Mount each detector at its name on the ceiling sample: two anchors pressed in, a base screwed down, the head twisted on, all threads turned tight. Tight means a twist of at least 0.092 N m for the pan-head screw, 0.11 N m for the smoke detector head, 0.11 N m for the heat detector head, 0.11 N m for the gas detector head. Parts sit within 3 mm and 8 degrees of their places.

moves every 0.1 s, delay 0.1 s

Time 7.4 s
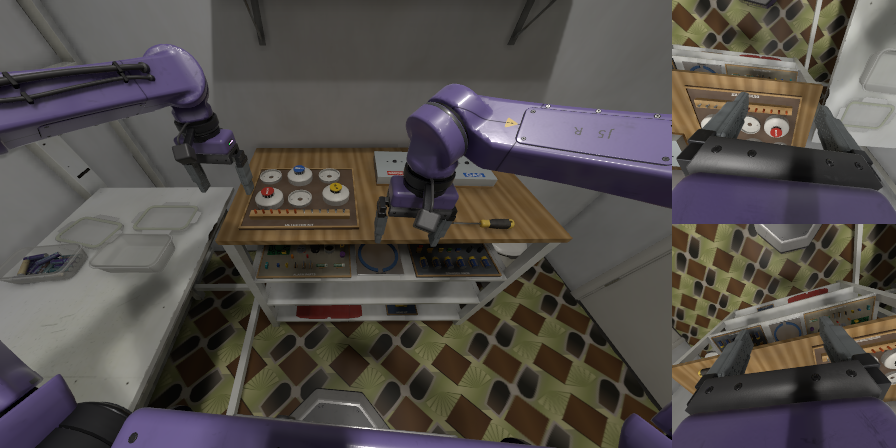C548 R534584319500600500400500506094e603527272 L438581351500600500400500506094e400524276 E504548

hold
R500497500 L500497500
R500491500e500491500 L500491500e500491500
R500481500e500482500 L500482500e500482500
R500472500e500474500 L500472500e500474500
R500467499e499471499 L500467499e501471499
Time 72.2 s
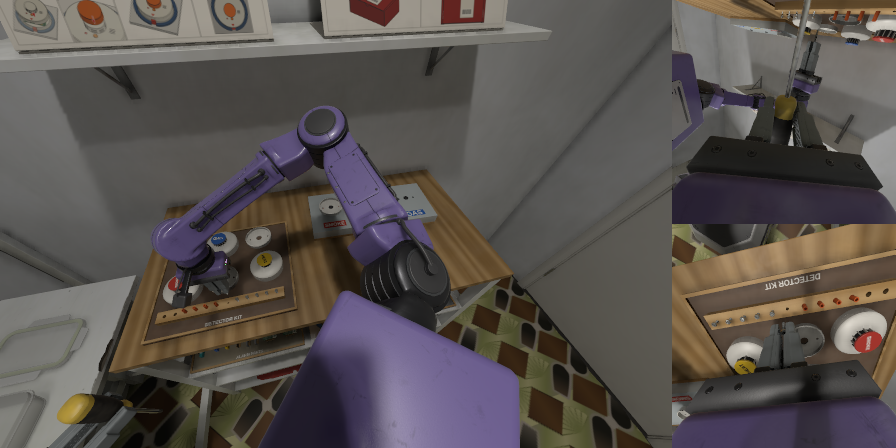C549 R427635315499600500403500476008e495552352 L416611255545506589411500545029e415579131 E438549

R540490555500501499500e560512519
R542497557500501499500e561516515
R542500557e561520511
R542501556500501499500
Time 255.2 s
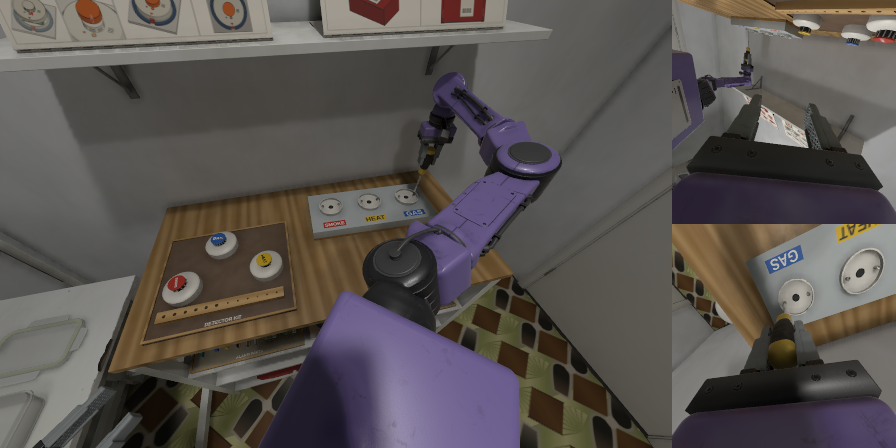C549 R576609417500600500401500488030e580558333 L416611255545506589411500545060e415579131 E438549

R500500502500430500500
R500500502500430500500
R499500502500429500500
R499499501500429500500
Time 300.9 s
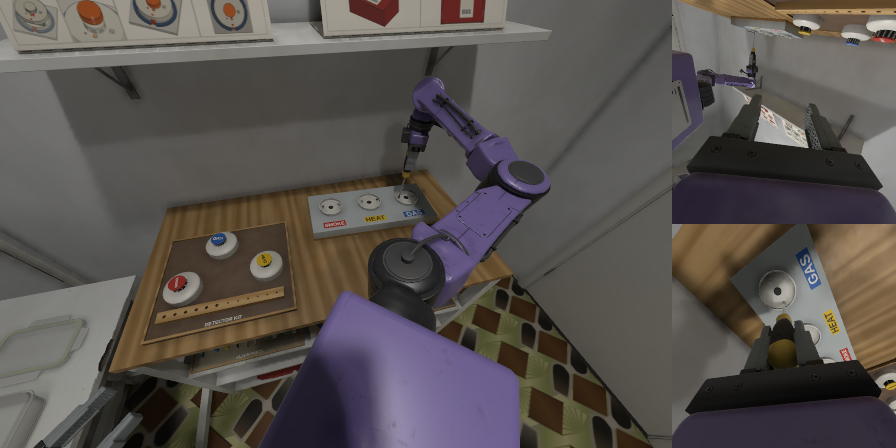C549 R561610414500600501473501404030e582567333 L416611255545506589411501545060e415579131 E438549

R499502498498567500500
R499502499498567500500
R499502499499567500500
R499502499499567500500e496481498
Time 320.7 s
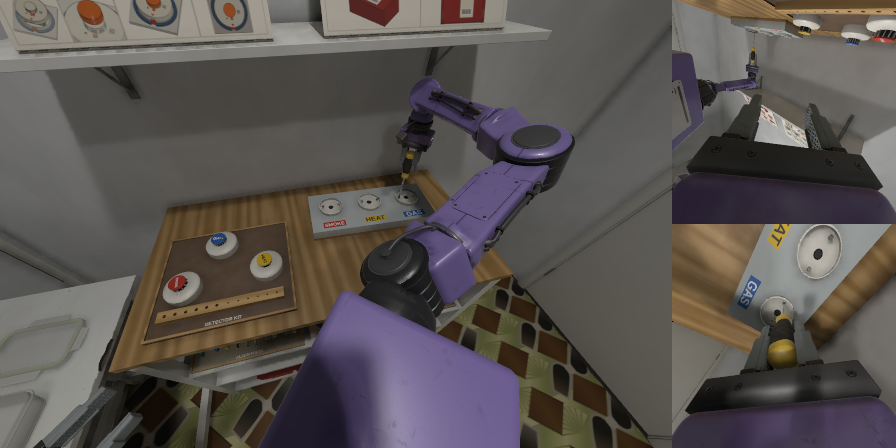C549 R560611414500600501417500555030e579550332 L416611255545506589411500545060e415579131 E438549

R500501500499497500500
R500499500499492500500
R500492500499491500500
R497486499499493500500
R485484494500493500500
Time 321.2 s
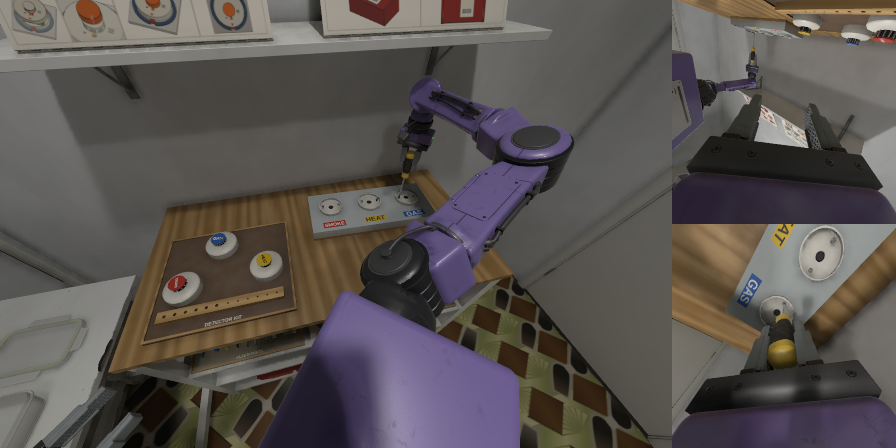C549 R560610414500600500413500550030e579551332 L416611255545506589411501545060e415579130 E438549

R470489489500490500500
R455494484500485500500
R448497483500482500500
R450498484500483500500
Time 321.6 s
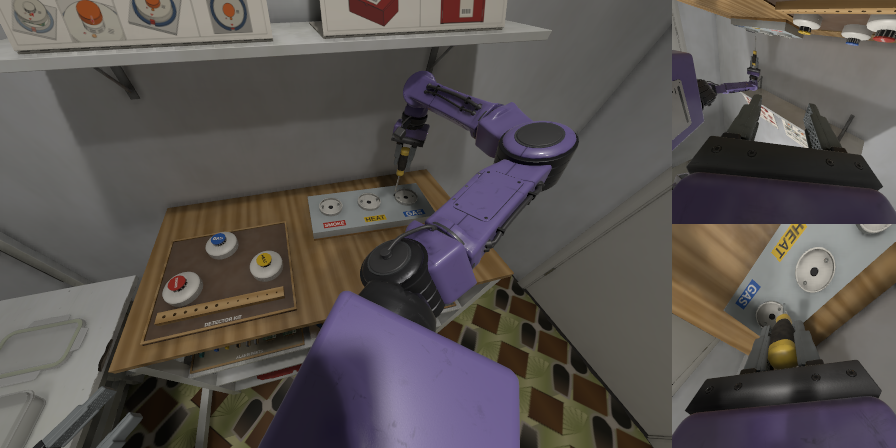C549 R552606411500600500408500540030e578549331 L416611255545506589411500545060e414579131 E438549

R457498486500482501500
R473499490499470501500
R488499495499454501500
R498500499500442500500e506523503
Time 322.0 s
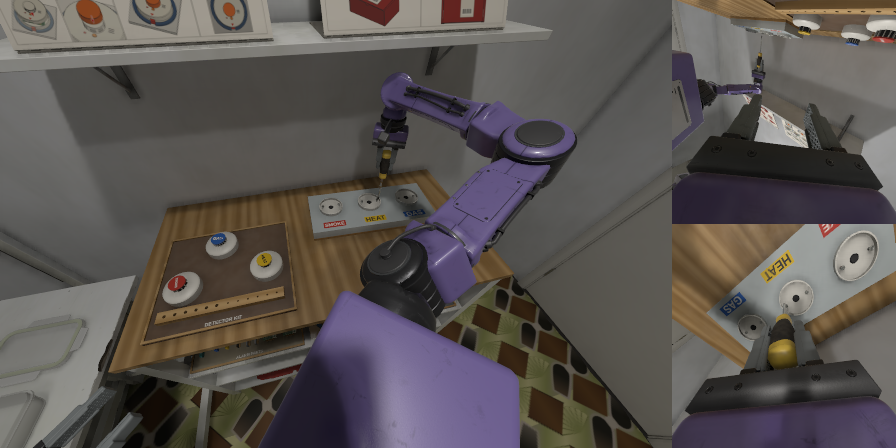C549 R538606406500600500402500518030e578549332 L416611255545506589411501545060e415579131 E438549

R502501500500437500500
R502501501500435500500
R502500500500435500500
R501500501500435500500
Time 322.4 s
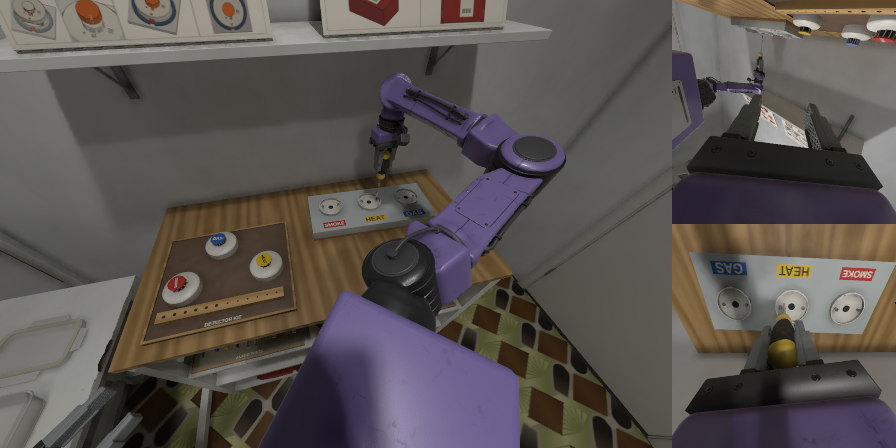C549 R537606405500600500413500451030e580556333 L416611255545506589411500545060e414579130 E438549

R501500501501435500500
R501500501500435500500
R500500501500435500500
R500500501500435499500
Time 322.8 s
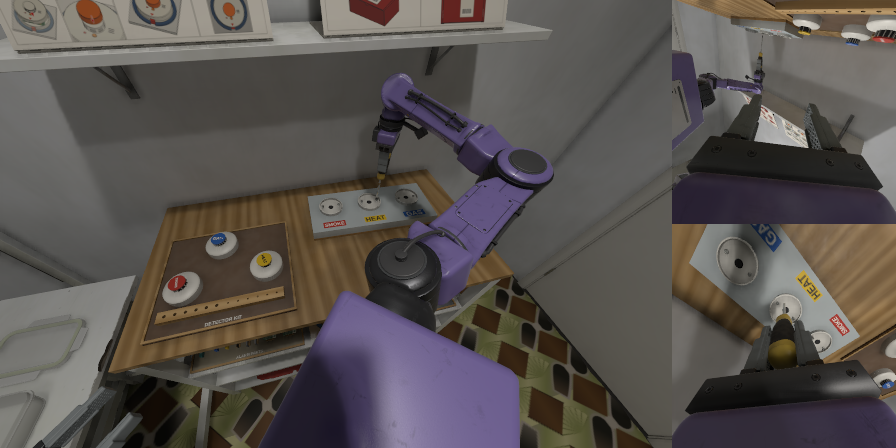C549 R538606406499600500471500404030e580563334 L416611255545506589411500545060e415579131 E438549

R500500502501435500500
R499500502501435500500
R499500501500435500500
R499500501500435500500
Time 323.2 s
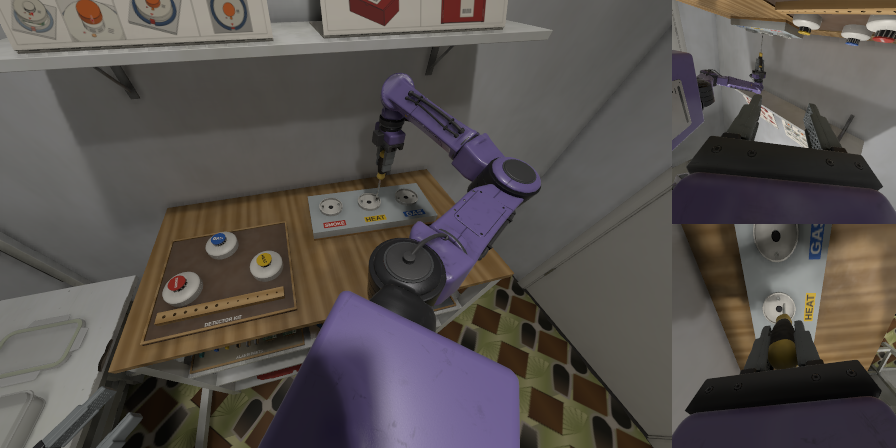C549 R538606407500600500544500410030e580569336 L416611255545506589411500545060e415579131 E438549

R499500501500435500500
R499500501500435500500e496520503
R498500500500435500500
R498500500500435500500
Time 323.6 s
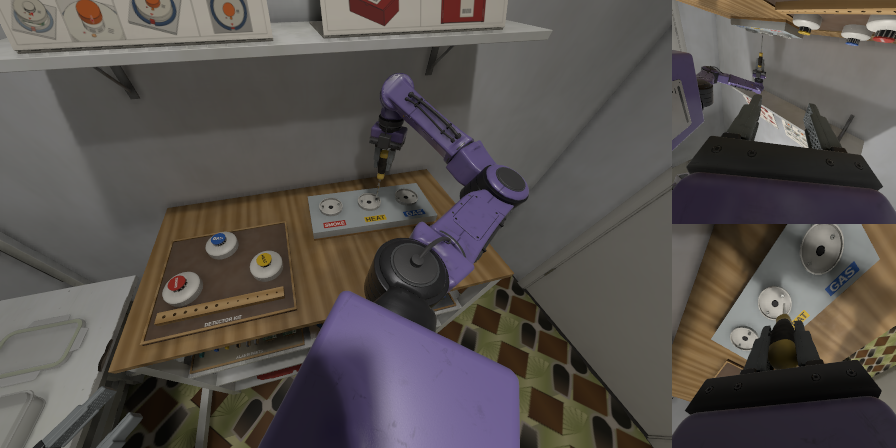C549 R537606407500600500594500465030e578574337 L416611255545506589411500545060e415579131 E438549

R498500500500439500500
R499500500500456500500
hold
hold
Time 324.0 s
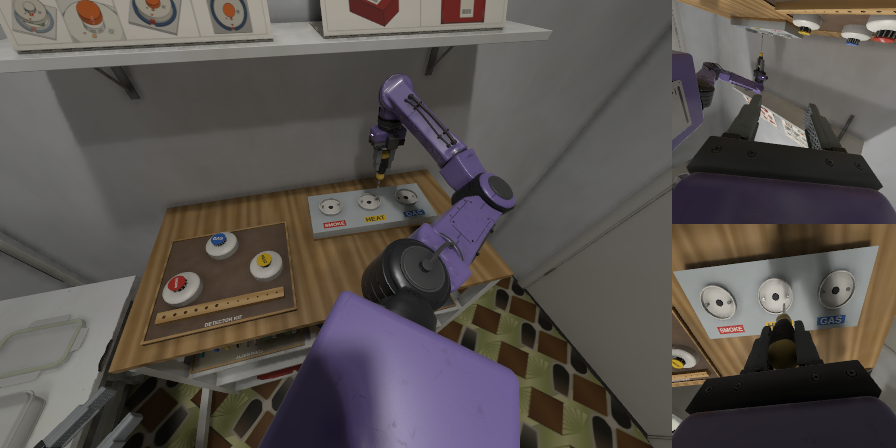C549 R537607407500600500594500533030e577579339 L416611255545506589411500545060e415579131 E438549

hold
hold
R503501507
R506502512
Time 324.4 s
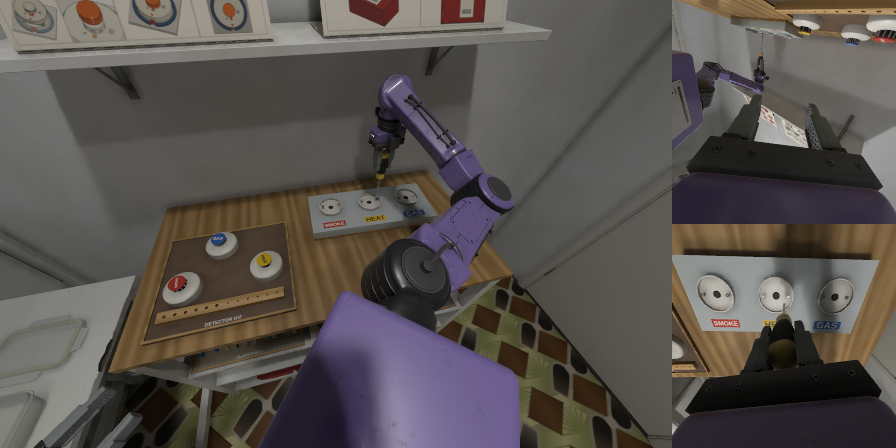C549 R537607407500600500592500539030e577580339 L416611255545506589411500545060e415579131 E438549

R506503513
R503505508
R501506503
R500506500501503500500
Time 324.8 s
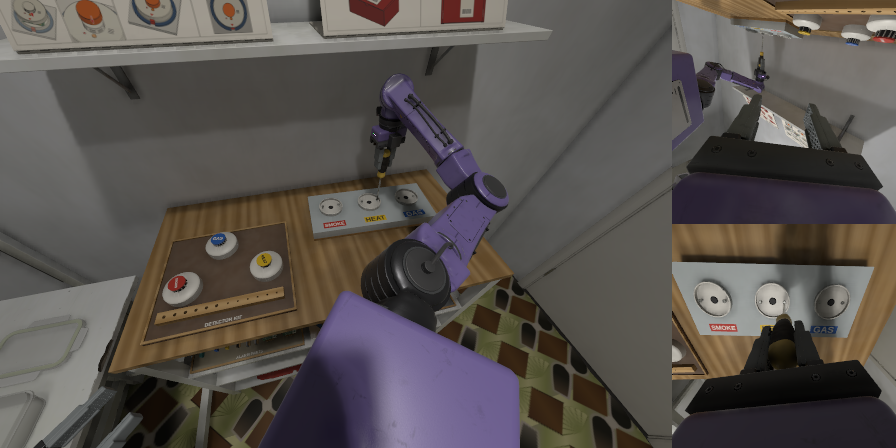C549 R538608411500600499592500539030e575580340 L416611255545506589411500545060e415579130 E438549

R501504499501522500500
R502504499500543500500
R502504500499561501500
R502504500498568501500
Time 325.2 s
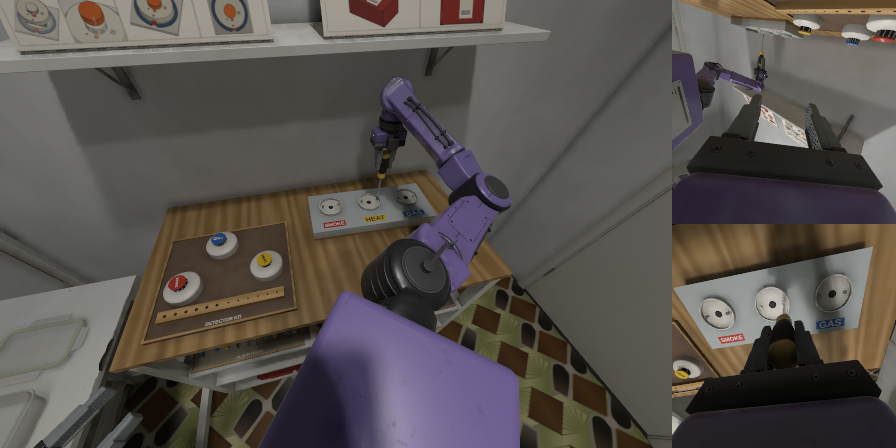C549 R539609411500600501599500512030e576580340 L416611255545506589411500545060e415579131 E438549

R502503500499570500500
R502503498499570500500
R502503498499570500500
R501503498499570500500
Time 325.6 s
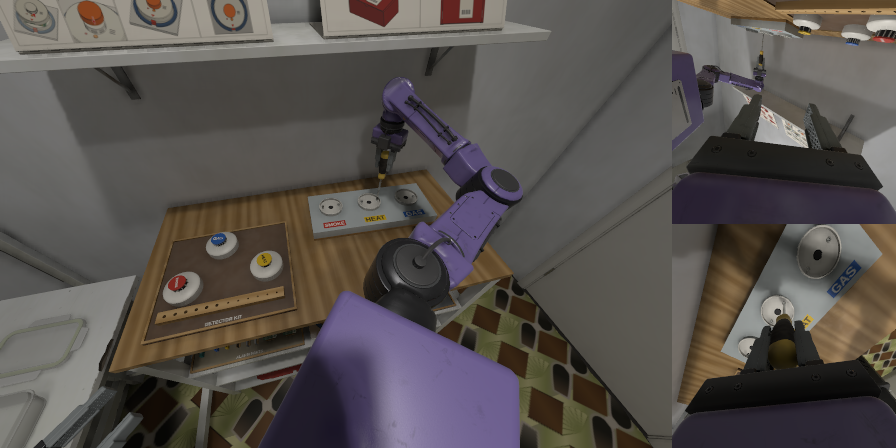C549 R539609411500600501578501437030e578575339 L416611255545506589411500545060e415579131 E438549

R501503498498570500500
R500503498498570500500e502488497
R500503498498570500500
R499503498499570500500
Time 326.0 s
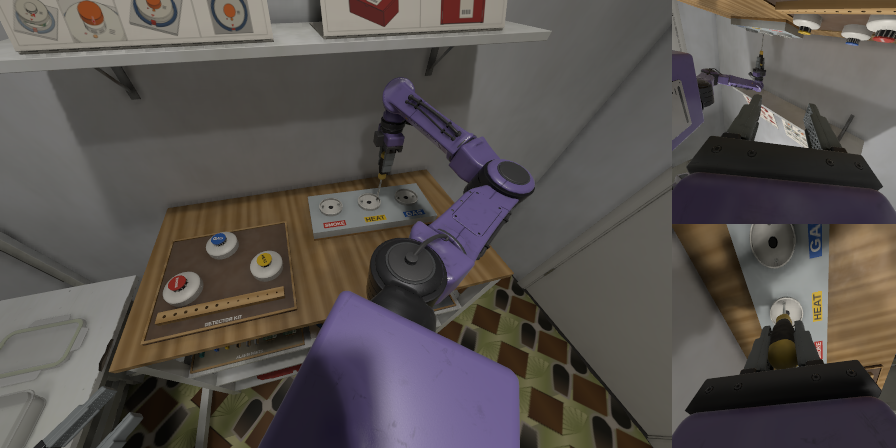C549 R540609410500600501509501400030e579570337 L416611255545506589411500545060e415579131 E438549

R499503498499570500500
R499503497499570500500
R499503498499570501500
R498503499498570501500
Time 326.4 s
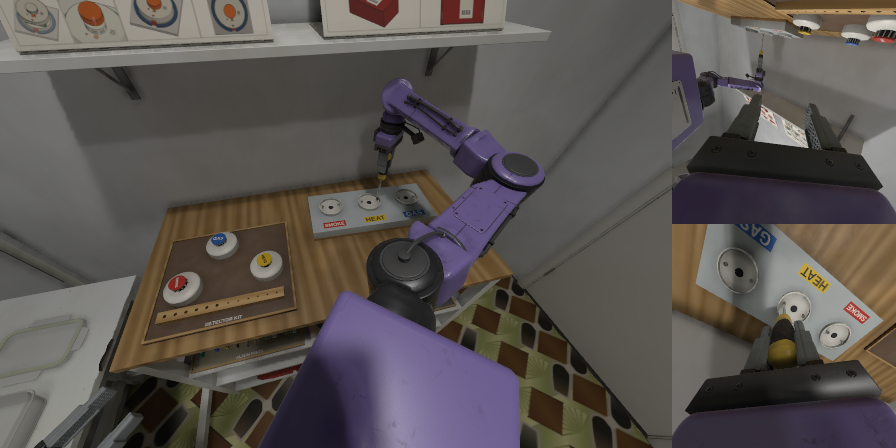C549 R539609409500600502435501424030e580565336 L416612255545506589411500545060e415579131 E438549

R498503499498570501500
R497503499498570500500
R497503500499570500500
R497503500499570500500
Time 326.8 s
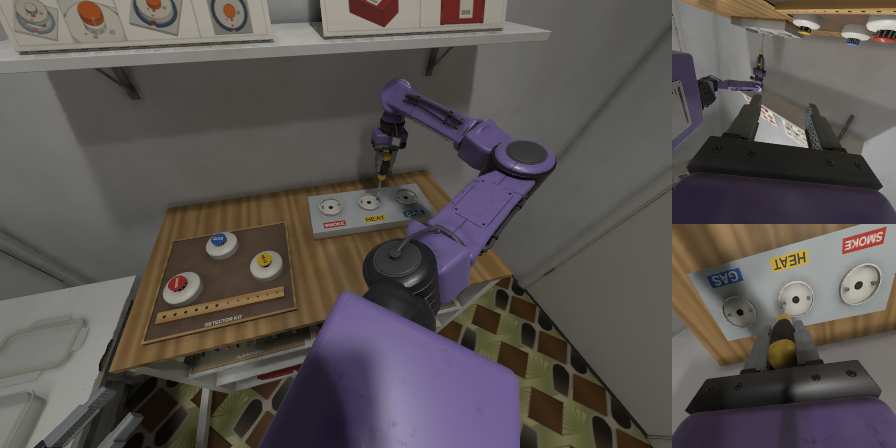C549 R539609409500600501400500494030e579558335 L416612255545506589411500545060e415579131 E438549

R498503501499570501500
R498503501499570501500
R498503502499570501500e491482501
R498503502499566500500
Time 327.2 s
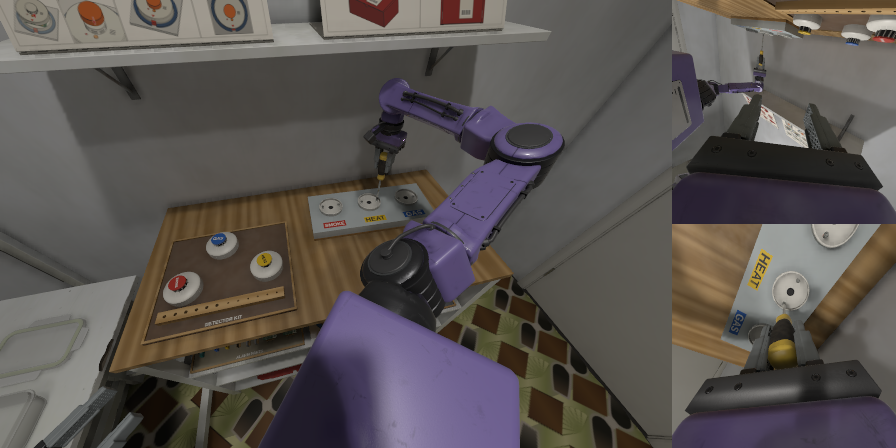C549 R538609410500600501426499568030e577551335 L416612255545506589411500545060e415579131 E438549

R499503501499548500500
hold
hold
hold
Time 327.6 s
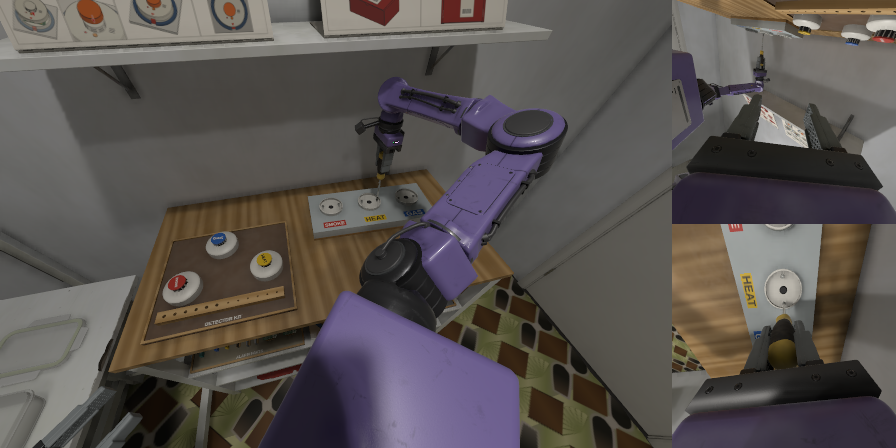C549 R538609410500600501469499595030e575546335 L416611255545506589411500545060e415579131 E438549

hold
hold
R499500500499495500500
R499498499499486500500
R500498499499467500500
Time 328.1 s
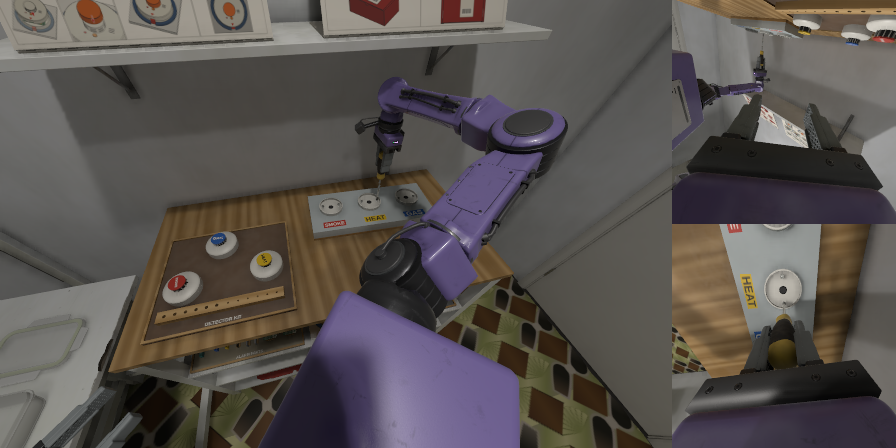C549 R538609410500600501469499595030e575546334 L416611255545506589411500545060e415579131 E438549

R500498498499449500500
R501498497500437501500
R501498497500432501500
R502499498499431501500
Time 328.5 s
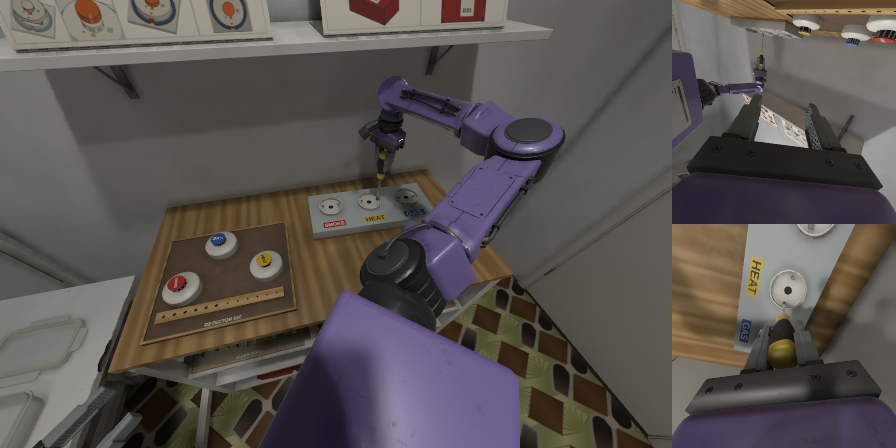C549 R538608409500600500428500570030e576550334 L416611255545506589411501545060e415579130 E438549

R502500499500430500500
R502500500500430499500e505523502
R503500500500429499500
R502500500500429500500
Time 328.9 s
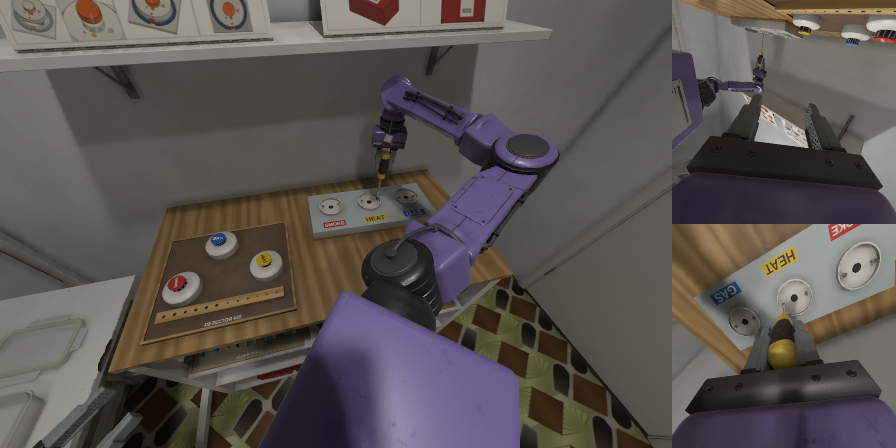C549 R539608409499600500400499497030e578556335 L416611255545506589411500545060e415579130 E438549

R502500500500430500500
R502500501500430500500
R502500501500430500500
R501500502500429500500
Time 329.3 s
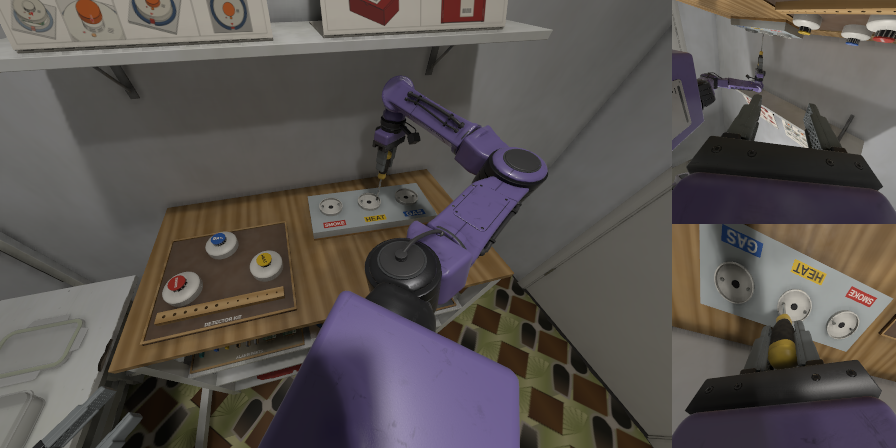C549 R539608409499600500434500425030e579563336 L416611255545506589411500545060e415579131 E438549

R501500502500430500500
R501500502500430500500
R500500502501430500500
R500500502501429500500
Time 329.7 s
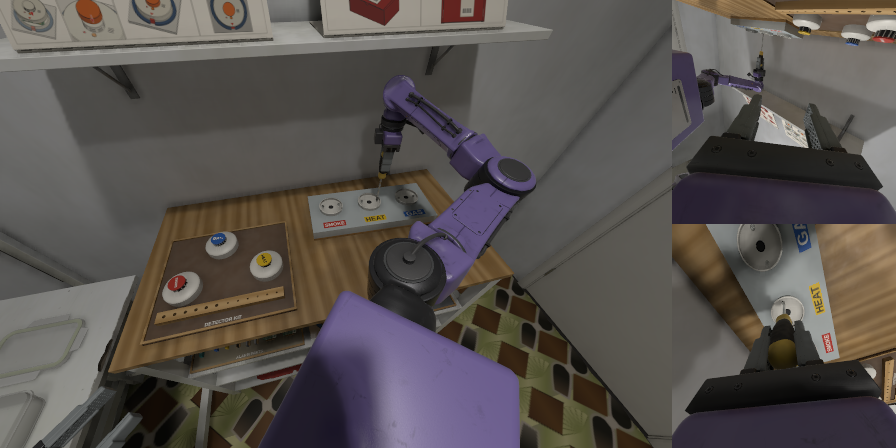C549 R540608410499600499509500400030e579569337 L416611255545506589411500545060e415579131 E438549

R499500501501430500500
R499500501500430500500
R498500501500430500500
R498500501500430500500e494516505
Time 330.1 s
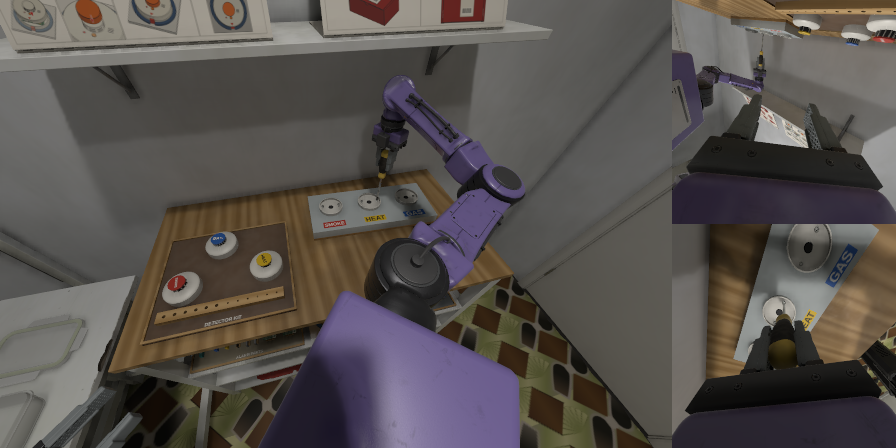C549 R539608410499600500579500439030e578574338 L416611255545506589411500545060e415579131 E438549

R498500500500430500500
R498500500500430500500
R498500499500433500500
R498502499500452500500
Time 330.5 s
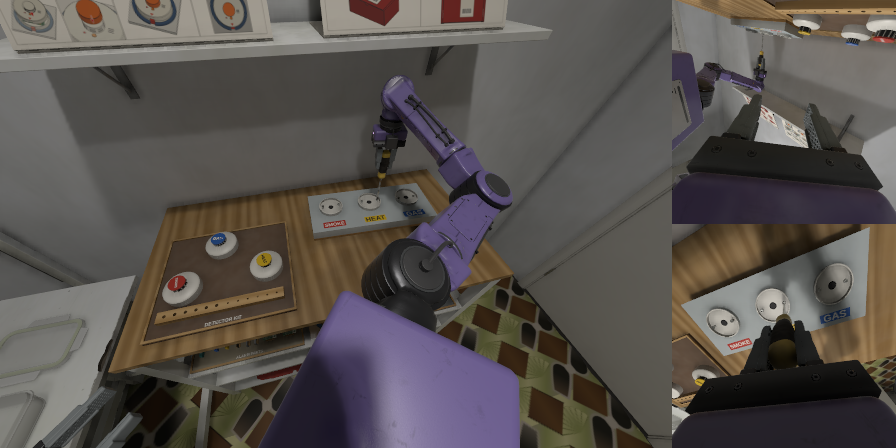C549 R539608411500600500599500515030e576579340 L416611255545506589411500545060e415579131 E438549

R499504499500478500500
R500504500500514500500
R501503500499542500500
R502503500499561501500
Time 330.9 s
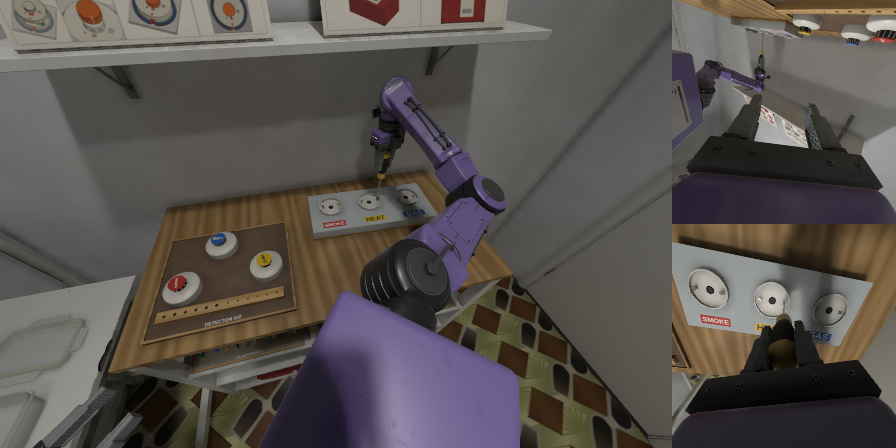C549 R538609411500600501587500550030e575581340 L416611255545506589411500545060e415579131 E438549

R502503500499564501500
R502503500499548500500
hold
R500503500499510500500
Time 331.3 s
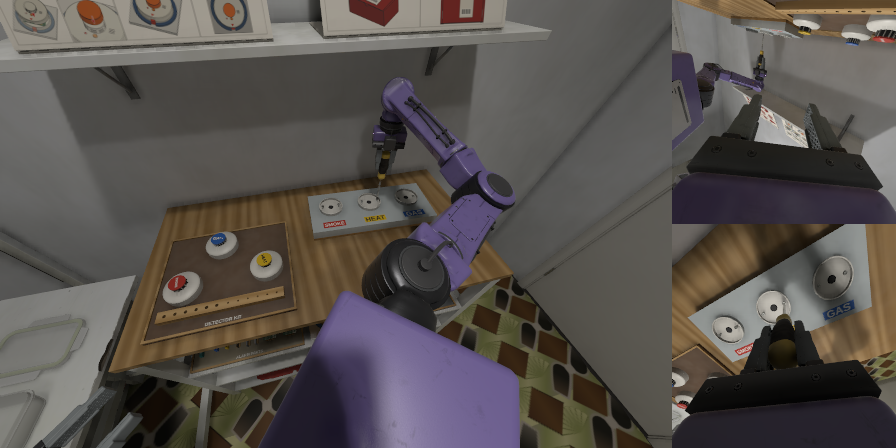C549 R539609411500600501599501486030e577578339 L416611255545506589411500545060e415579131 E438549

hold
hold
hold
R500503500499522500500
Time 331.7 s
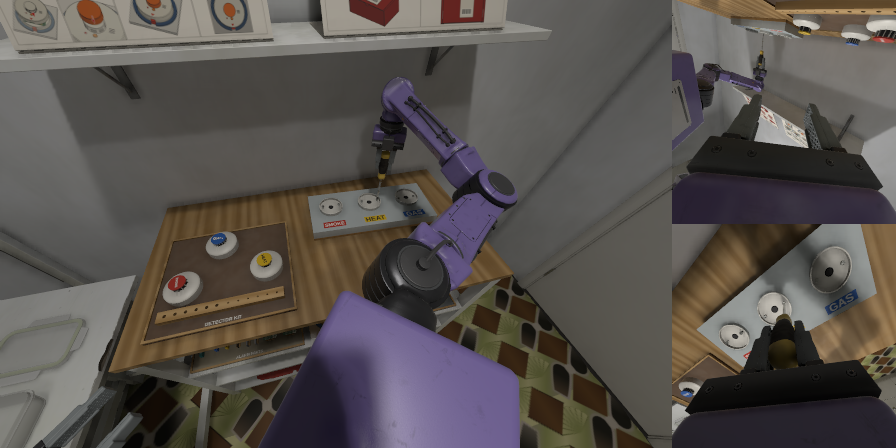C549 R539609411500600501598500478030e577577339 L416611255545506589411500545060e415579131 E438549

R500503499499543500500e501494500
R501503498499560500500
R501503498499565500500
R500503498498566501500
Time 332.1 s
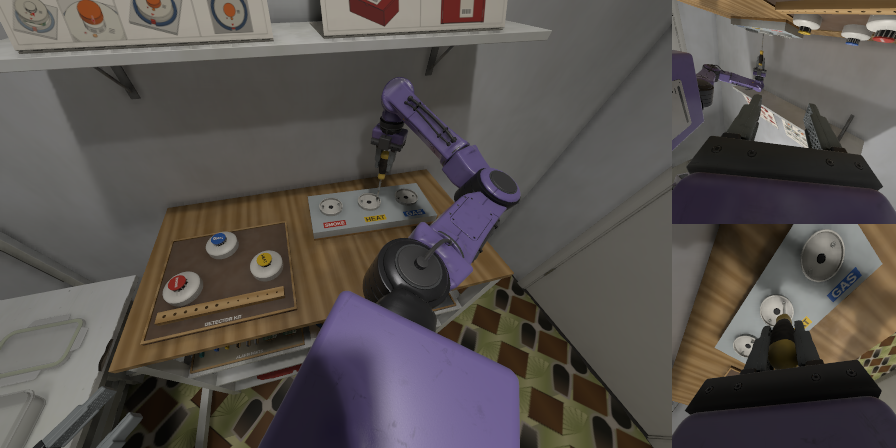C549 R539609411500600501583501445030e578576339 L416611255545506589411500545060e415579131 E438549

R500503498498567501500
R499503499498567501500
R498503499498567501500
R498502499498567501500
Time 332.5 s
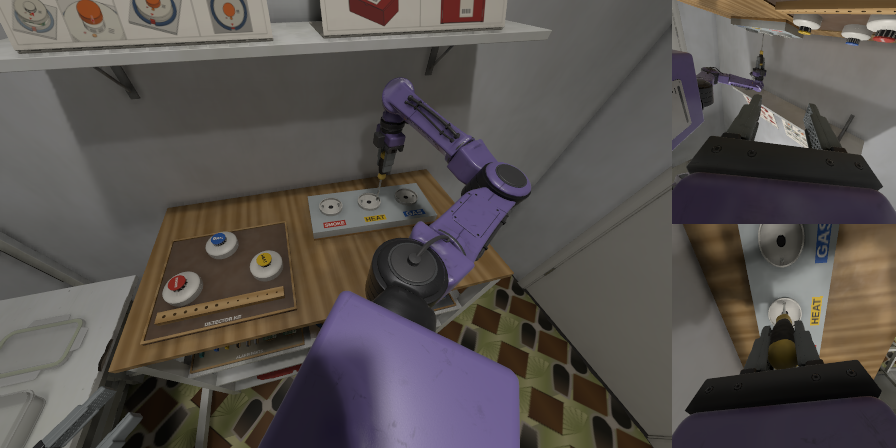C549 R539609410500600501523501403030e579571337 L416611255545506589411500545060e415579131 E438549

R497502500498567501500
R498502500499567501500
R498502500499567501500
R498502500500567501500e499486499
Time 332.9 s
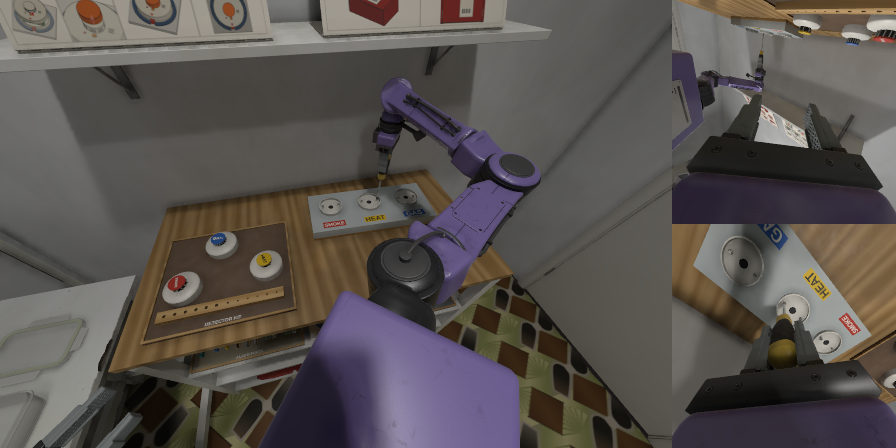C549 R539609410501600500450501414030e579565337 L416611255545506589411500545060e415579131 E438549

R498502501500567501500
R499502501499567501500
R499502501500567501500
R499502501500567501500
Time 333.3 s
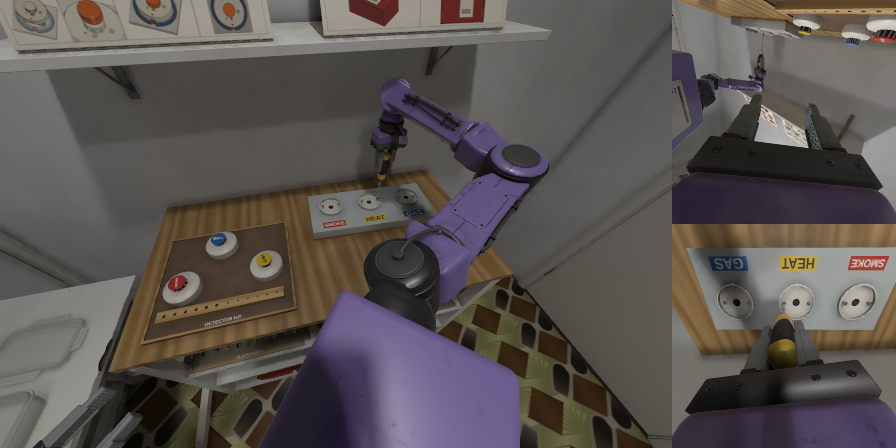C549 R539609410500600500404500472030e578560336 L416611255545506589411500545060e415579131 E438549

R499502501500567500500
R500502501500567500500
R500502501500567500500e495483499
R500502501500567500500
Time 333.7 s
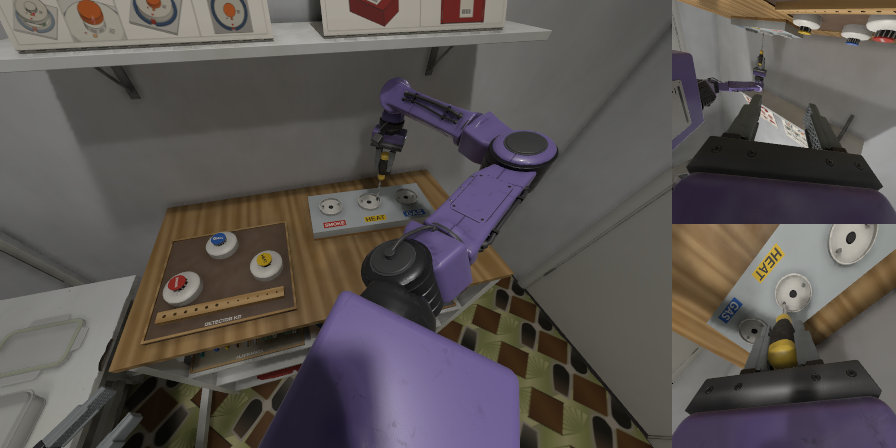C549 R539609410499600500411500546030e577554335 L416611255545506589411500545060e415579131 E438549

R500502501499563499500
R500500501499540499500
R500498500499511499500
R500498499500477499500
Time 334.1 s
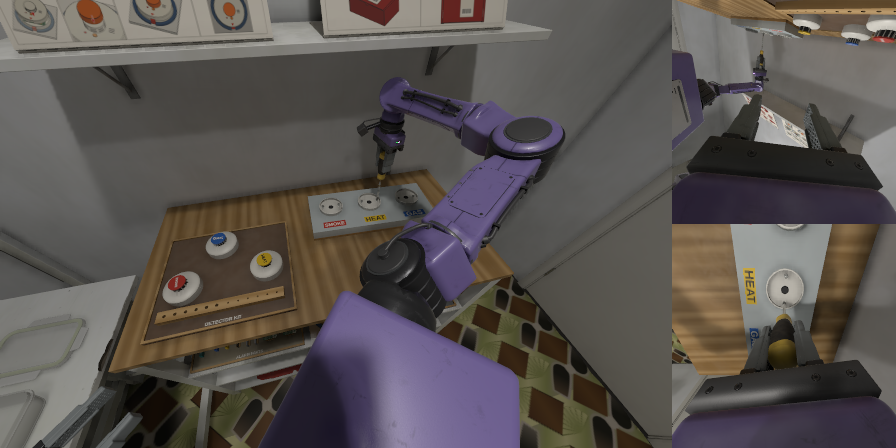C549 R538609410499600500462499592030e576548335 L416611255545506589411500545060e415579131 E438549

R500498499500452500500
R501498498500437500500
R501499499500431500500
R500500500500430500500
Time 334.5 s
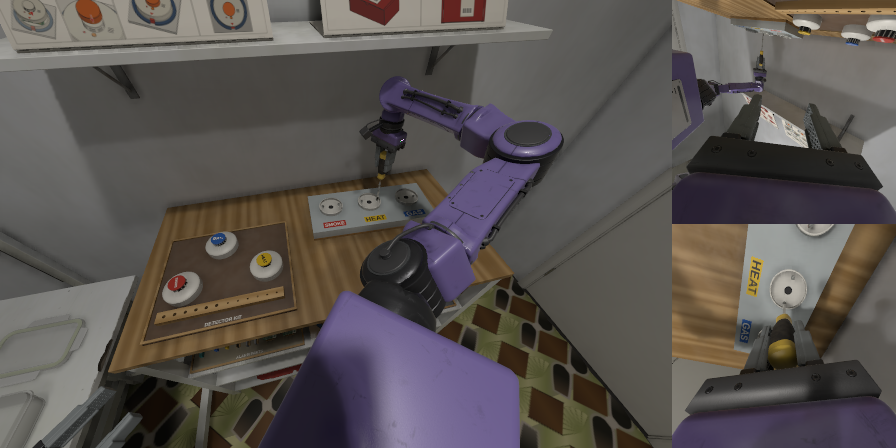C549 R539609410500600500428500570030e577551335 L416611255545506589411500545060e415579131 E438549

R500500500500430500500e505522502
R500500500500430500500
R500499500500430500500
R500499500501430500500
